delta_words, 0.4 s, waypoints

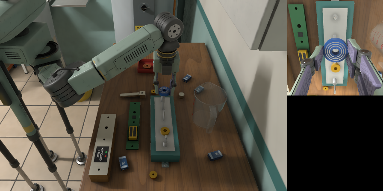R 69 539 616, 0 100 0, 100 0 -2, 41. Base. Camera 702, -1 68 73, 100 2 0

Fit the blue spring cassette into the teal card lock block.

R down 6 near 1 cw 1 close 9 B500500500
